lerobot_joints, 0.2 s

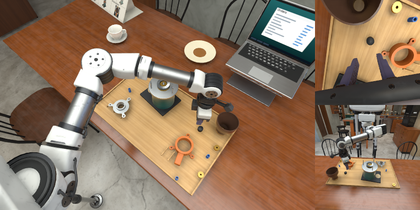R joints -30 103 99 94 77 81 -4, 757 -155 839, -1 0 -100, -85 -53 1, 42. Torso joints 557. Base. Camera 385 -250 1537, 38 34 -86, 64 -77 -2
{"j1.pos": -29.7, "j2.pos": 103.2, "j3.pos": 98.8, "j4.pos": 94.0, "j5.pos": 76.8, "j6.pos": 81.0, "j7.pos": -4.1, "grip.pos": 38, "t1.pos": 556.6, "forward.pos": 0.0, "left.pos": 0.0, "turn_left.pos": 0.0}

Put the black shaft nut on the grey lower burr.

{"j1.pos": -26.5, "j2.pos": 101.3, "j3.pos": 101.9, "j4.pos": 93.5, "j5.pos": 79.0, "j6.pos": 77.8, "j7.pos": -16.5, "grip.pos": 38, "t1.pos": 556.6, "forward.pos": -0.1, "left.pos": 0.0, "turn_left.pos": 0.0}
